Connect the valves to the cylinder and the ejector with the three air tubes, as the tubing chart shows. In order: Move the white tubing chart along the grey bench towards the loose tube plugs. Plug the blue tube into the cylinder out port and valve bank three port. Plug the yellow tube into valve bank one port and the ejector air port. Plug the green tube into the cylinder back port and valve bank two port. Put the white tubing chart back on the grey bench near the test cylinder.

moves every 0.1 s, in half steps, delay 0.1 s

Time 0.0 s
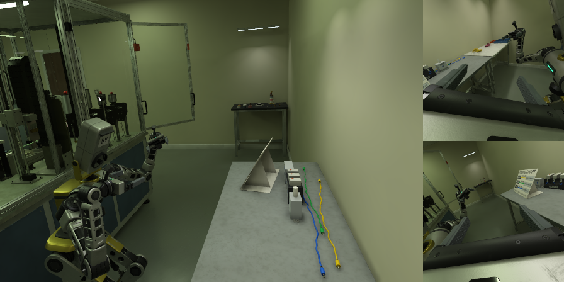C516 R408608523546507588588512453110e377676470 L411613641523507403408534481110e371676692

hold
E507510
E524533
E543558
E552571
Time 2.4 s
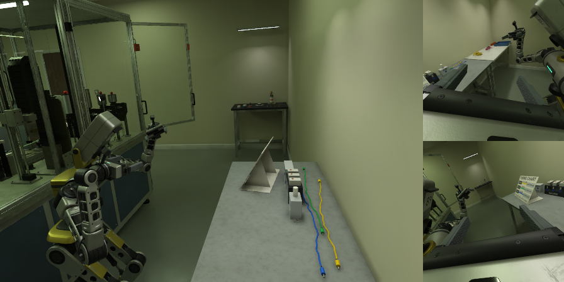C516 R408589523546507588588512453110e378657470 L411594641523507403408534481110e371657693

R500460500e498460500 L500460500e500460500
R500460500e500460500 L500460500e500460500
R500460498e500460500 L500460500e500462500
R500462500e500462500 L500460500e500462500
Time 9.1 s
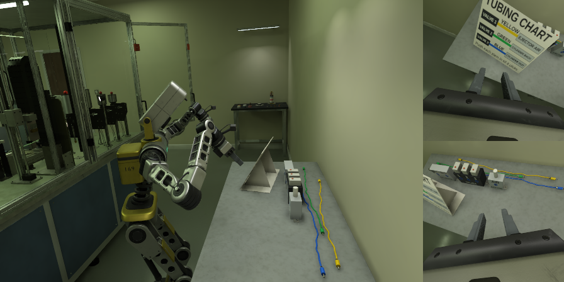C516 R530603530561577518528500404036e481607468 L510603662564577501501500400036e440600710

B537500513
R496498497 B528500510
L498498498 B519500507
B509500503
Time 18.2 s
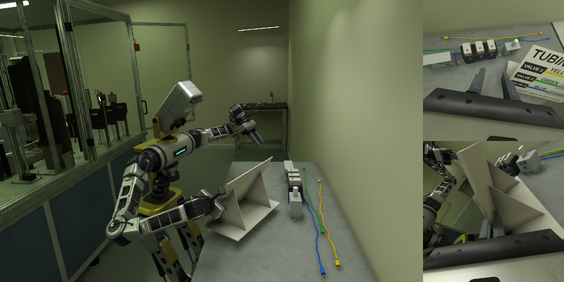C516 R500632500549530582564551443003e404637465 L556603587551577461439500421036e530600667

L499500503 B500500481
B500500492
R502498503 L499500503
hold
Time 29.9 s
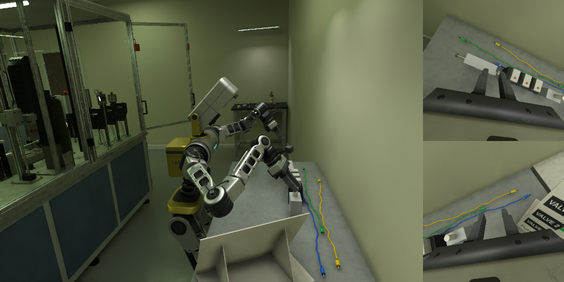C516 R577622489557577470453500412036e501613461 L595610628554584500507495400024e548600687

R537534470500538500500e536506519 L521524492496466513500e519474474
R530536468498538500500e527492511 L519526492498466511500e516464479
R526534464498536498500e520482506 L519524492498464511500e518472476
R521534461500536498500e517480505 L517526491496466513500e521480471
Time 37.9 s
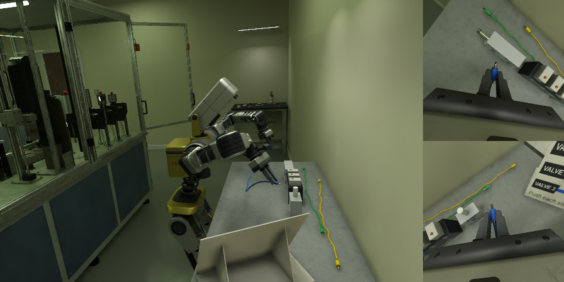C516 R561629526553576464444499417012e519568480 L583630645541591504518496402012e524592705

R518556594502476500500e569518570 L505552513501522484500
R518554592500476500500e566534569 L503552514503520483500
R518554592500478500500 L505552513503520485500
R518554594502478500500 L505552513503522485500
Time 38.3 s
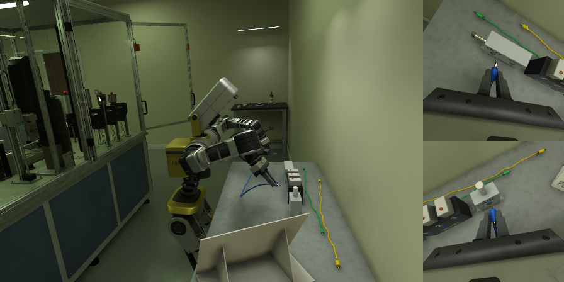C516 R565641546558577473459499409012e533574496 L584642648552586498502496400012e514598709

R516556593502476500500 L505552513501522484500
R516554591502476500500 L505550513501520484500
R516550582500478500500e529534566 L506548511501520485500
R522544559500484500500e518526551 L511544506502516489500
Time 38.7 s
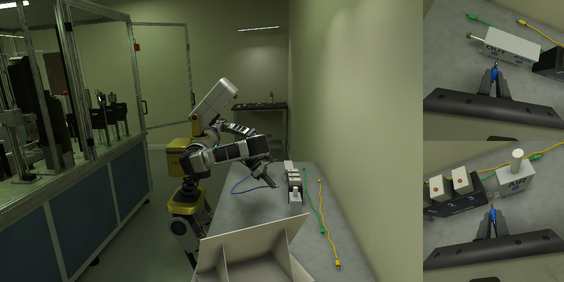C516 R568653566562577484475500403012e542582511 L586653650560579490486498401012e506602711

R527540533e512522528 L519540502501508494500
R531532510502496500500 L526532497
R528524499 L527524495
R517514495 L518514497500500500500
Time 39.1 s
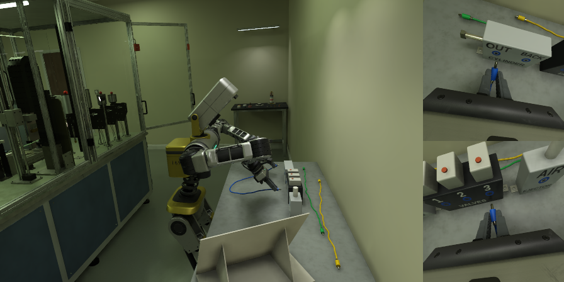C516 R574661573563577488481500402012e543586515 L590661651563577487481500402012e510601710

R507504497 L506506499
R502500500
hold
hold
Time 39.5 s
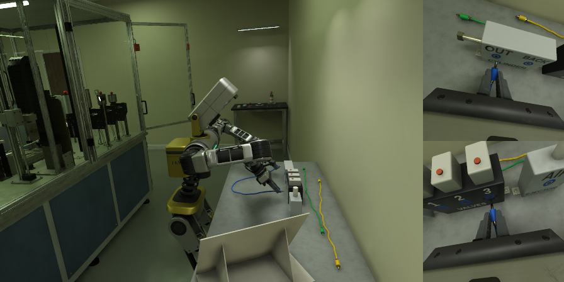C516 R576662572563577488481500402012e543587515 L592662650563577487481500402012e511601710

hold
R510500498500498500500 L502500500502500508500
R520500496500496500500 L502500500503502516500
R518500497500496500500 L502502500507502525500
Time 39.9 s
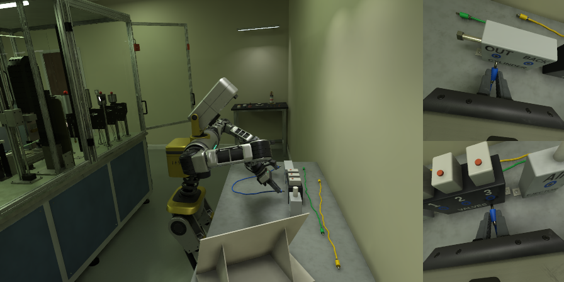C516 R578662572563577489482500402012e543587514 L592662650558580488480500402012e513601709

L502504502508500533500
L502502502507500537500
L502500502507500537500
L500502500507500535500
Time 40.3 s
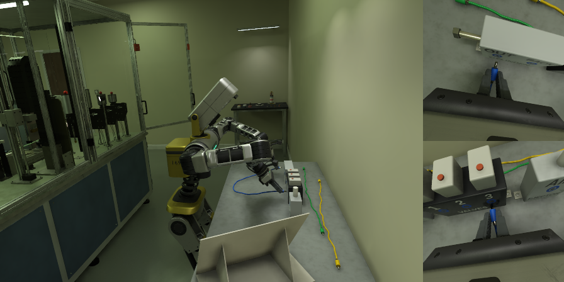C516 R579662572563577489483500401012e543587513 L592663651536593493480500402012e523598705

L502500500506500531500e548482474
L508500498504500522500
L512500498502500512500
R504500499 L512500498
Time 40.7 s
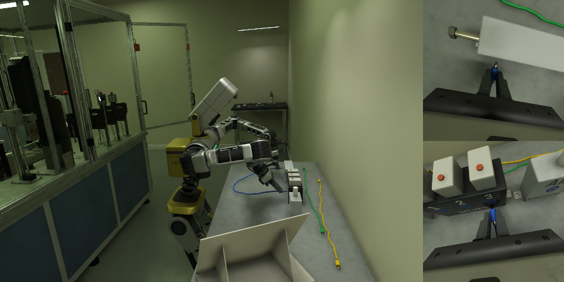C516 R579662572563577489483500401012e543587513 L594663650519598496480500402012e531595701

R510500498 L512500498500500502500
R512500498 L512500500
R514500497 L514500497
R518500497 L518500497
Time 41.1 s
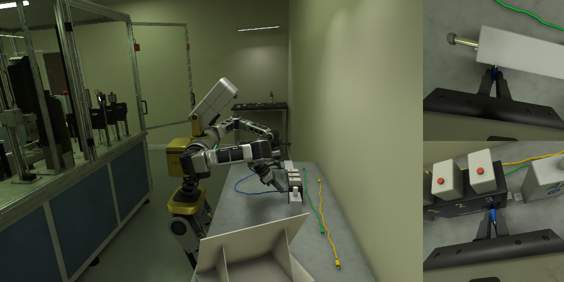C516 R581662571563577489483500401012e543587513 L596663650518598496480500402012e534595699

R524500495 L524500495
R529500494 L529500494
R529500494 L531500494
R529502494 L531500494
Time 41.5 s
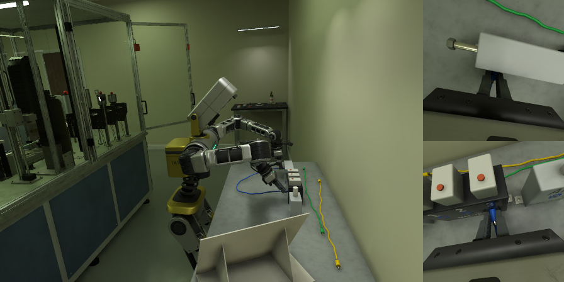C516 R583662571562578489483500401012e543587512 L599663649516599496480500402012e537595697

R526502495 L522500496
R512500498 L514500497
R504500499 L506500499
R502500500 L506500499
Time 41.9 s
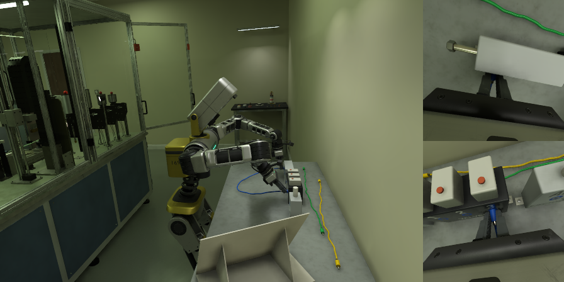C516 R584662571563577490483500401012e543588512 L599663649517598496480500402012e536595698

hold
R504500499
hold
L506500499499502496500
R498500500500504498500 L502500498499504496500
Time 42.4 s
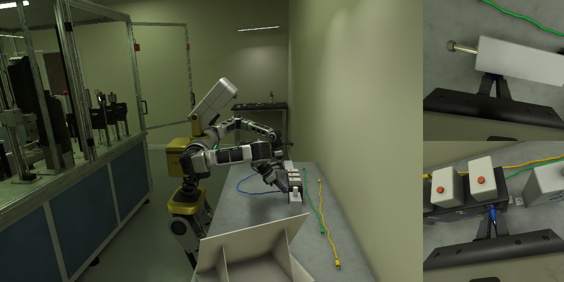C516 R584662571563577489483500401012e543588512 L599663649518598496480500402012e536595698

R494500501500506498500e501494516 L497500496500506498500
Re502496510 L495498497e494494501
R494500501500502502500
hold
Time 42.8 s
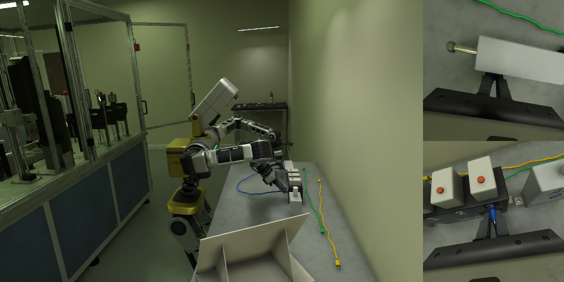C516 R584662571563576487480500402012e543587513 L599663649518598496478500403012e535594698

hold
R494500501500500500524 L495498497500502500524
hold
hold
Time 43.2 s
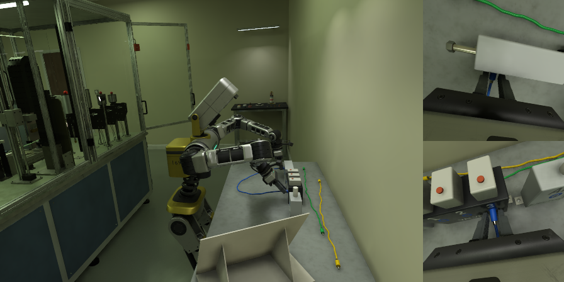C516 R583662571563576487480500402036e543587514 L598662649518598496477500403036e535594698

hold
R500500500
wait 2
R488480502 L484486503
R476460503 L465470507
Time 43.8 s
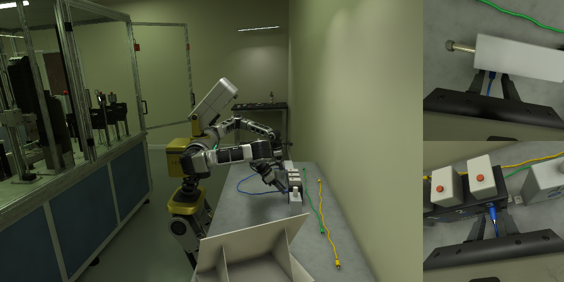C516 R583662571563576487480500402036e543586513 L598662649518598496477500403036e534594699

R471438496498502500500 L449454510
R472430483498508500500e484452483 L447448508
R489430455500518500500e478450470 L469450498501490496500
R507434429500528500500 L501454485502480491500
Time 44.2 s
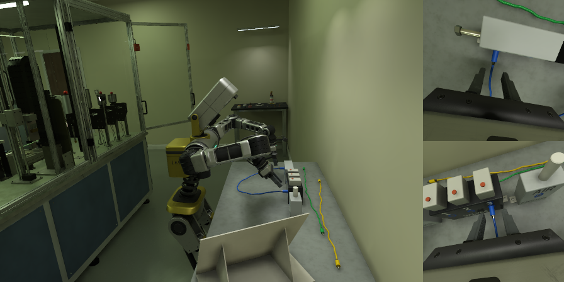C516 R577648569563576485476500403036e540577509 L588652651519598496478500403036e526594704

R517442411500532502500 L534460475504474489500
R520450404500534502500 L555466467506470487500
R522462402500536500500 L564470465506468487500
R522474402500536500500 L564472465506468487500
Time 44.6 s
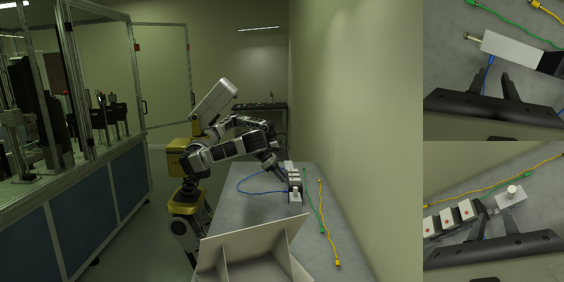C516 R580636550557577471454500411036e533572497 L596644645528596504498505400036e536589697

R521486400500536500500 L564476465505466485500e557468446
R519494399498536500500e476498462 L563482465505466485500
R519498399498536500500e479500467 L563486467505468485500
R521498400500538498500e482506469 L561496468505468485500
